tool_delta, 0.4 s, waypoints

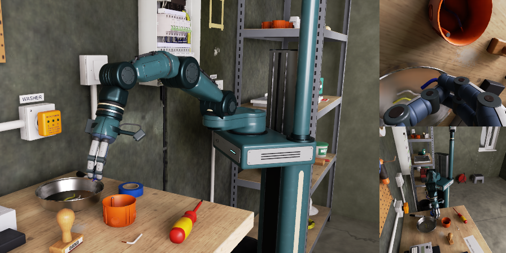R -201 266 777, -17 91 -37, 3 -37 -93, 0, tips 0 0 120, 10 2 121, -10 0 121. Camera 352, 0 20 98, 100 -1 0

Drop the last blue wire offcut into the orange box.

R559531519493498502500t500515491i500488494m500488493
